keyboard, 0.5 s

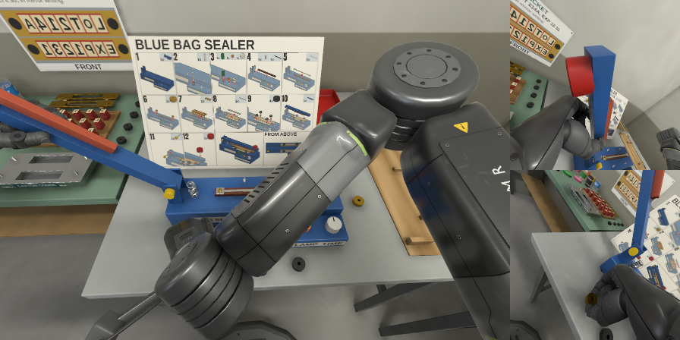R -111 429 132, 0 100 0, -54 0 84, 9, tips 15 29 124, 15 63 126, 6 44 72, -10 40 64, -21 39 57. L -290 204 247, 98 17 4, 4 0 -100, 16, tips 15 -25 124, 15 -66 126, 6 -45 62, -10 -43 55, -22 -41 51. Base. Head -4 40. Camera 447, 1 77 64, 100 -2 0

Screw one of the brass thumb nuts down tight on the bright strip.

R> d6 r77 w16 q4 x9 index -1 -1 -1 middle 0 0 -5 ring 0 0 -4 little 0 1 -3 L> x15
